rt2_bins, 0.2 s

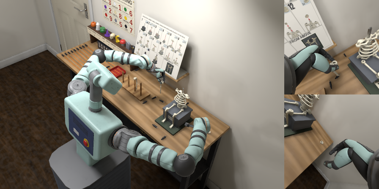R 483 -385 191, -1 1 -100, 99 16 -1, 14, tips 12 21 104, 13 59 105, 5 37 62. L 603 56 231, -3 -40 -91, -100 3 2, 5, tips 13 -26 105, 13 -50 106, 5 -37 55. Base. Camera -436 -876 1409, 50 54 -68, 74 -67 1

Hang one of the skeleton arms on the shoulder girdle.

0 128 128 128 128 128 128 210 128 128 128 128 128 128 128 128 128 130 109 133 127 127 154 255 128 128 128 128 128 128 128 128 128 128 128 128
